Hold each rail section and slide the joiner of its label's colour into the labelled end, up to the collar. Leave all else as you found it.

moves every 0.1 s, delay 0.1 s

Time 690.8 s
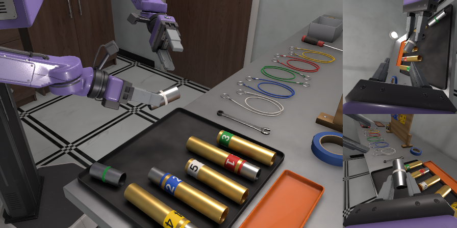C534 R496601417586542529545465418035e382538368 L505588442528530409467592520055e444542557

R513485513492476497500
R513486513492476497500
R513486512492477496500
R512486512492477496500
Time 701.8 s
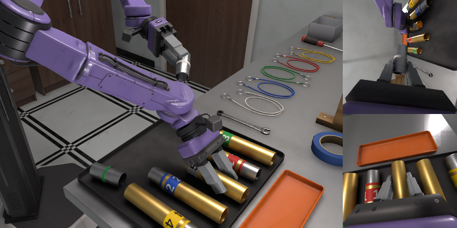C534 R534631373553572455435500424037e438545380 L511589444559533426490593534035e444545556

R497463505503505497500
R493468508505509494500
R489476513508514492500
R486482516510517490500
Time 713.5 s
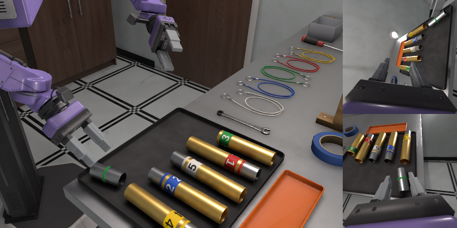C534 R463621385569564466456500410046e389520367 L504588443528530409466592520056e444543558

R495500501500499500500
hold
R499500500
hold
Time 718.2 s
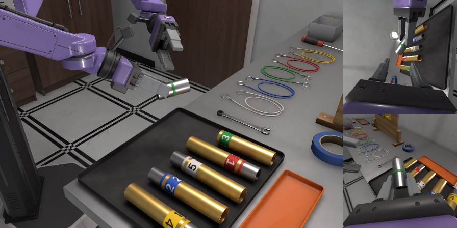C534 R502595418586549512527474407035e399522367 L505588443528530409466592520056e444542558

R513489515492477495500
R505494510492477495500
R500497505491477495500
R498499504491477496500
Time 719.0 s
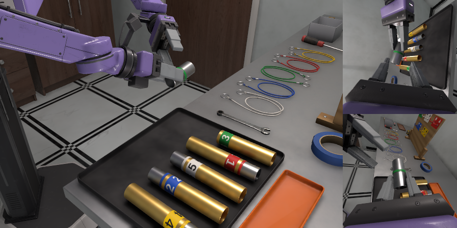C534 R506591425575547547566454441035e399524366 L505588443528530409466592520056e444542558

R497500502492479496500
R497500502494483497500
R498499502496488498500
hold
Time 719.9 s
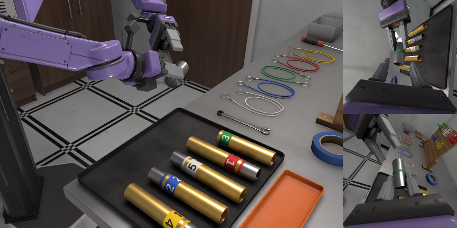C534 R505591425563548561576445465035e398530366 L505588443528530409466592520056e444542558

L502502494
L504504487
L505506482
L506507479
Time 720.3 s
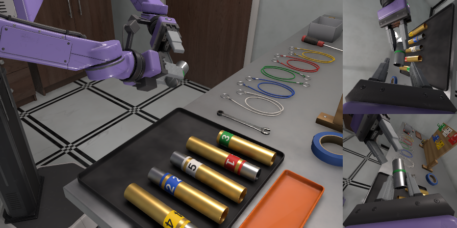C534 R505591426563548561576445465035e398530366 L506589440528530409466592520056e444543555

L506506479
L505505482
L504503487
hold
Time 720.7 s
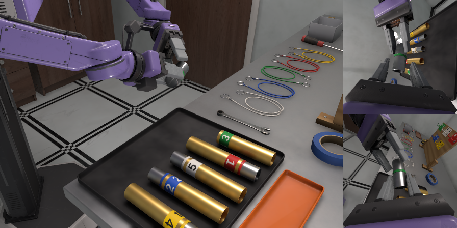C534 R505591425563548561576445465035e398530366 L508591434528530409466592520056e442545546

hold
L500500500
hold
L499500500500500499460
L499500500500500499460
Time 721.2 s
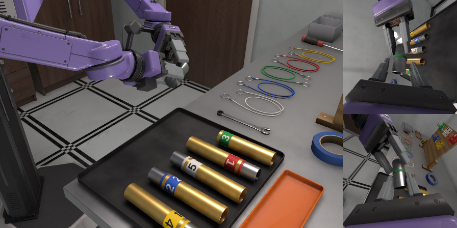C534 R505591425563548561576445465035e398530366 L508591433528530409466592520056e442546543

L500500500500500500460
L500500501500500500490
L500500501501500500490
L500500501501500500490
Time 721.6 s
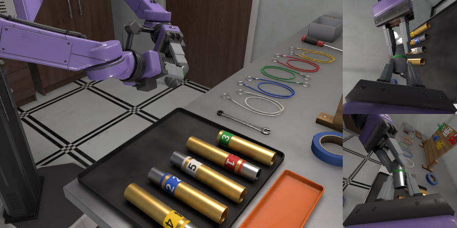C534 R505591425563548561576445465035e399530366 L508591432528530409467592520035e442546543

hold
L499500500500500500500
hold
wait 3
R500499500500500500512
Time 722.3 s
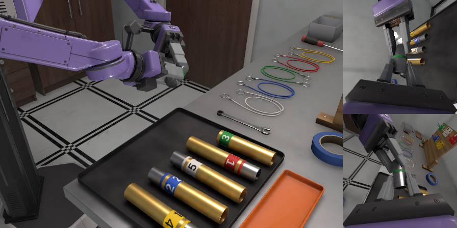C534 R505591425562548561576445465035e399530366 L508591432528530409467592520035e442546543

hold
hold
hold
hold
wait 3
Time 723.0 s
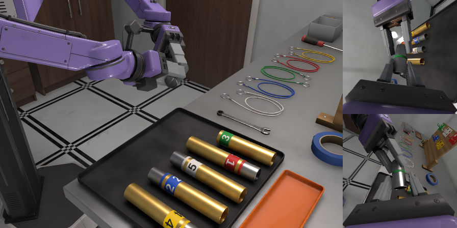C534 R505591425562548561576445465047e399530366 L508591432528530409467592520035e442546543

R498498499
R494496496
R489492490500501500500 L500500501
R484488484 L500501502500499500500
R485488481501504501500 L501505507501496499500
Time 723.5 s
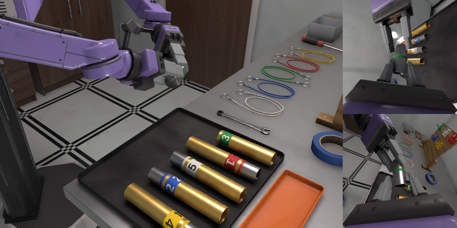C534 R503590423563548561576445465047e396529366 L508591433528530409467592520035e442546543

R493492483503508502500 L502512514503492497500
R505499488505514503500 L503522524505487496500
R517507491506519504500 L504531533507482495500
R524512493507522504500 L504535538508480495500
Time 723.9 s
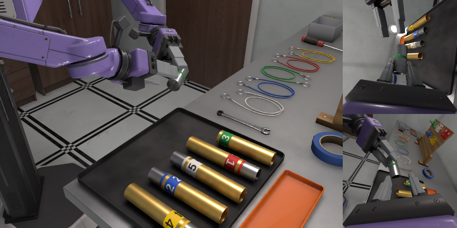C534 R502588418569548554572450453047e391527366 L509598439541533415468592521035e442550551

R527515493508523504500 L504533536508481495500
R528515493508524504500 L503525528506484496500
R529516493508524505500 L502515518504489497500
R529517493507524505500 L501508510502494498500
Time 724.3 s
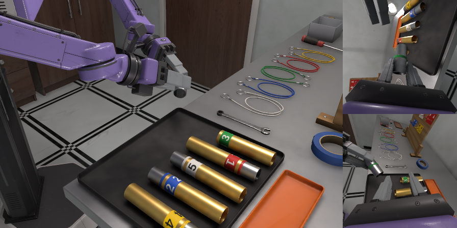C534 R510592416578547541561457433047e397526366 L510606449557537426468592522035e440558558

R529518493508524505500
R528518492508524505500
R527517492508525505500
R526518492507525505500 L499499499
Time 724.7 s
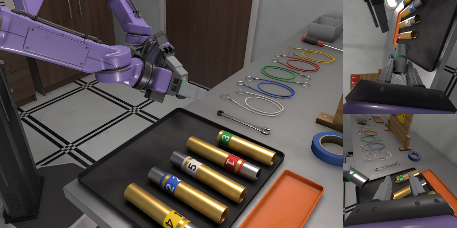C534 R520598413584549524543467416047e409526367 L510608450560537429468592522035e438561559

R526518493507524505500
R527518493507524505500
R527517493508524505500
R526517493508524505500
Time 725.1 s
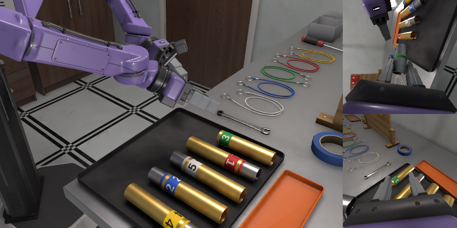C534 R529604411585552504519477405047e419533369 L510608450560537429468592522035e438561559

R526517493508524505500
R525517493507524505500e530526517
R526517494507524505500e531527520
R525518494507524505503e530526522
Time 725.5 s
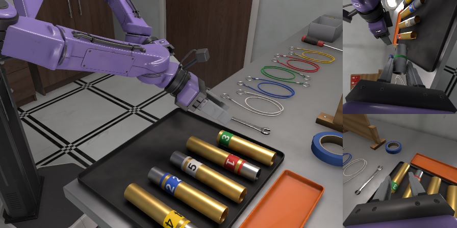C534 R538609408581558487494486401047e429541373 L510608450560537429468592522035e438561559

R524518494508524505500e530524524
R524517494508524505500
R524517494508524505500
R523516495508524505500
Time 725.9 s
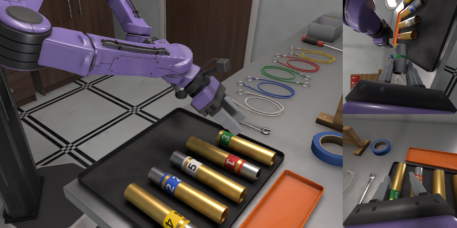C534 R547616406571564471467494406050e438549381 L510608450560537429468592522035e438561559

R521515496507523505500
R517512497506520504500
R512509498505516503500
R508505499503511502500
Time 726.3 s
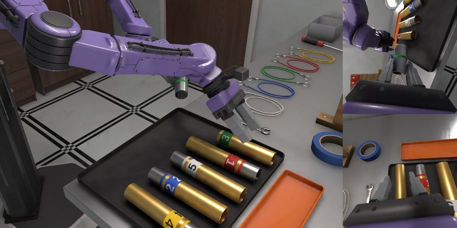C534 R554621404559570460445499416050e448555391 L510608450560537429468592522035e438561559

hold
R501501500501502500500
hold
hold
